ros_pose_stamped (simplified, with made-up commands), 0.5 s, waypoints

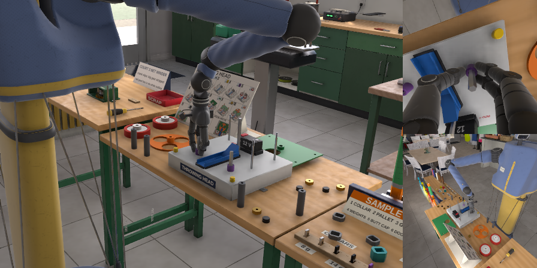R 456 -186 846, 1 0 -100, 28 96 0, 16, tips 0 -20 176, 15 19 177, -15 17 177. Base. Camera -515 -1518 1548, 55 75 -36, 81 -58 3
pose: {position: {x: 0.4563, y: -0.1859, z: 0.8456}, orientation: {x: 0.140, y: 0.990, z: 0.002, w: 0.003}}
gripper: {position: 0.0155}
thumb: {thumb_x: 0.0000, thumb_y: -0.0196, thumb_z: 0.1757}
index: {index_x: 0.0152, index_y: 0.0195, index_z: 0.1769}
middle: {middle_x: -0.0152, middle_y: 0.0174, middle_z: 0.1774}
base: {forward: 0.0000, left: 0.0000, turn_left: 0.000}

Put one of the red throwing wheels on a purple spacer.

pose: {position: {x: 0.4558, y: -0.1841, z: 0.9008}, orientation: {x: 0.139, y: 0.990, z: 0.002, w: 0.002}}
gripper: {position: 0.0603}
thumb: {thumb_x: 0.0000, thumb_y: -0.0426, thumb_z: 0.1768}
index: {index_x: 0.0152, index_y: 0.0427, index_z: 0.1779}
middle: {middle_x: -0.0152, middle_y: 0.0418, middle_z: 0.1784}
